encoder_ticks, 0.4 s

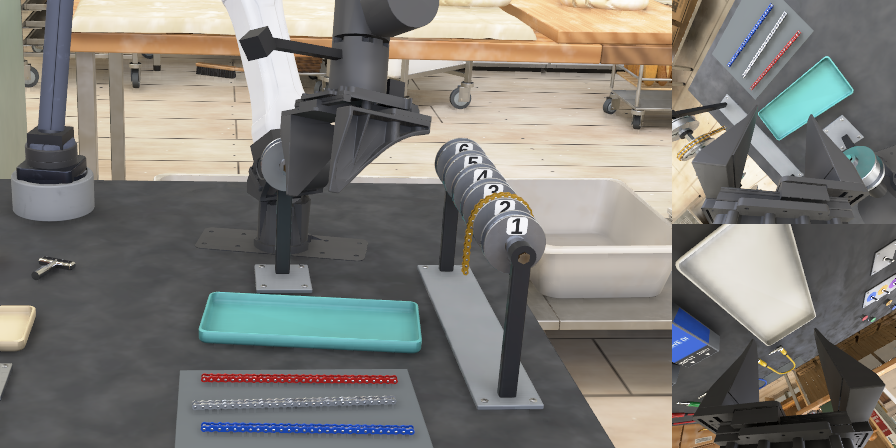R joints -16 0 107 59 69 -9, 350 -327 115, 31 29 -91, 3 95 31, 75. L joints -36 -33 128 64 76 98, 283 359 155, 43 1 -90, -68 -66 -33, 65. Camera 1287 473 489, -93 -8 -35, -11 99 4
1863,2053,3263,2722,2832,1944,75,1637,1676,3501,2773,2912,3164,65

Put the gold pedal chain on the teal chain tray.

1863,2053,3263,2722,2832,1944,75,1690,1774,3387,2809,2999,2983,59
